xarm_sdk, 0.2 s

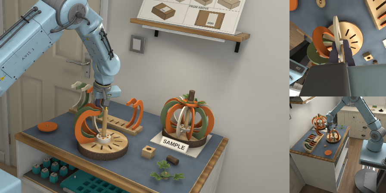R 598 -48 161, 12 20 -97, 87 -49 0, 13. Base. Camera -264 -664 610, 85 41 -34, 47 -87 12
arm.set_servo_cartesian([598.4, -47.8, 161.5, 179.9, -13.5, 60.5])
arm.set_gripper_position(153)
base.move(0.0, 0.0, 0.0)

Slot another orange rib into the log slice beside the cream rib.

arm.set_servo_cartesian([597.6, -47.2, 171.5, 179.9, -13.5, 60.5])
base.move(0.0, -0.1, 0.0)
